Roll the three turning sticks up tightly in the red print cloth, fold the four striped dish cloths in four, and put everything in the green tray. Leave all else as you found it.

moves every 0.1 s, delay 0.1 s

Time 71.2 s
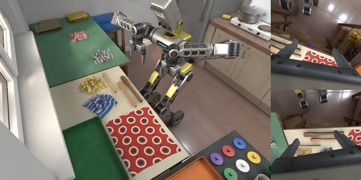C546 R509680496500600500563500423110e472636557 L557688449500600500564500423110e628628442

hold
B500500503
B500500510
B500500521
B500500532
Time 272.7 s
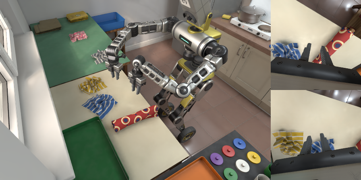C546 R470703472500600501583500444027e499648538 L505703438494599490571497430031e568676417

R498500497 L498499500509485496500e498487494
R499500498 L499500500505491497500
L500500500502497499500
hold
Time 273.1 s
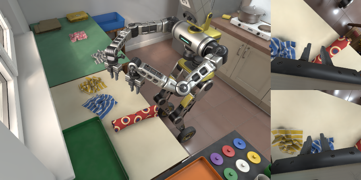C546 R469703471500600500584500445027e500648537 L504703439501600500582499442031e567672416

hold
B501500500
B508500500
B520500500
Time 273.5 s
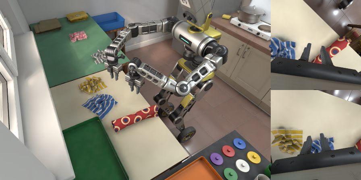C546 R469703471500600500584500445027e499648536 L504702439500600500582500442031e567673415

B534500500
B546500500
R499501500 B556500500
B561500500
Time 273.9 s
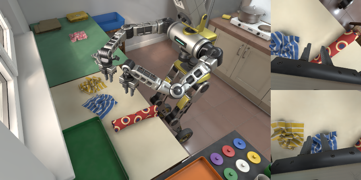C546 R455703464500600500584500445027e483648528 L490702431500600500582500442031e551673407

B563500499
B561500499
B555500500
B546500500
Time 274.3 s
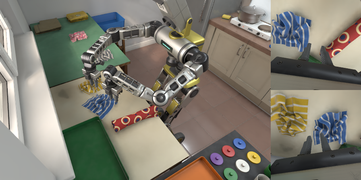C546 R432704451500600500584500445027e460648516 L466702419500600500582500442031e527673395

B535500500
B522500500
R501499500500500500500
hold
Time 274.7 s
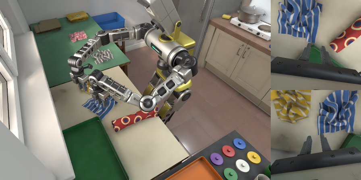C546 R419704445500600500584500445027e450648510 L454703412501600500582499442031e518673390

hold
hold
hold
hold
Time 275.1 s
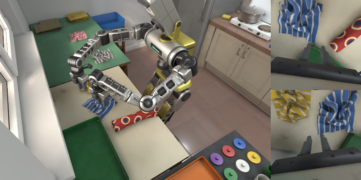C546 R420704445500600500584500445027e451648511 L455702413500600500582500442031e519673390

L500500500500501500500
L500500500500508500500e500495496
R500501499 L500501500500514500500e501490492
R500501497 L500501500500517500500e501487491
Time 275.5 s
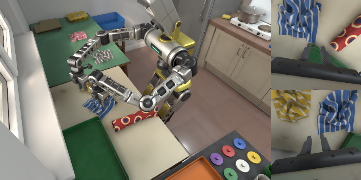C546 R420704445500600500584500445027e451648511 L455703413500600500575499434031e519671388

R501502496 L499502500500518500500e501487492
R500504496 L499503499500519500500e500487493
R500505495 L499503500501518500500e501490494
R500505494 L499504500501518500500
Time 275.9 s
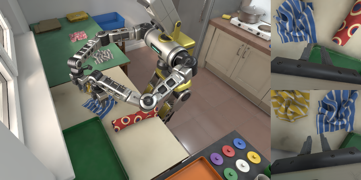C546 R420705443500600500584500445027e451649508 L455704413500600500555500416031e519665385

R501505494500501500500 L499505499500518500497
R501506493 L499506499500518500500
R500506493 L498506499500518500500
R500507493 L499506499500518500500
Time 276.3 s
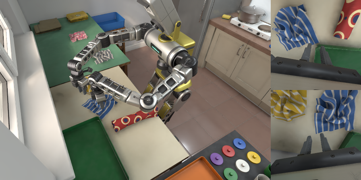C546 R420707440500600500583500444027e452650505 L454706412500600500530500405028e519665385

R501508493 L499507500500518500500
R501508493 L499508500500518500500
R500508492 L498508500500518500500
R500509493 L498508500500518500500e500497499
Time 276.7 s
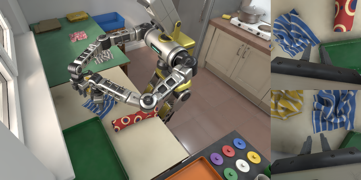C546 R421711437500600500583500444027e454652501 L453709412500600500504500400028e519666385

R501510494 L499509500500518500500
R500510495 L499509499500518500500
R500510494 L499509499501518500500
R500510495500501500500 L499509500500518500500
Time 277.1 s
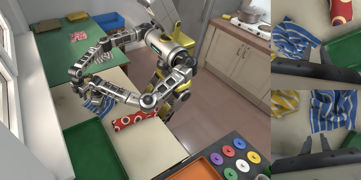C546 R421715435500600500583500444027e456654498 L453713412500600500477500403028e519666385

R500510497 L500510500500518500500
R500511498 L500511500500517500500
R500512499 L500512499500514500500
R501516499 L500516500500509500500
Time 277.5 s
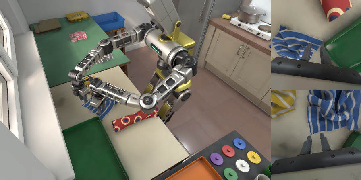C546 R421720434500600500583500444027e457656496 L453718412500600500454500411028e520667385

R500520500 L500521500
R500520500 L500521500
R500515500 L500517500
R500508500 L500509500
